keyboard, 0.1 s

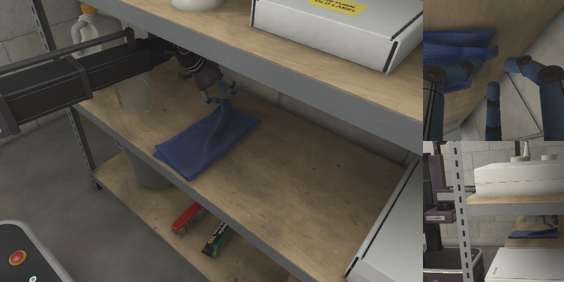R 48 589 875, 55 80 23, 61 -57 55, 31, tips 0 -24 147, 20 12 147, -20 12 146. Camera 1176, 1 67 74, 100 -1 0

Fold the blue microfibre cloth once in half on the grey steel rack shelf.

> a7 r1 s13 k2 q4 l1 z5
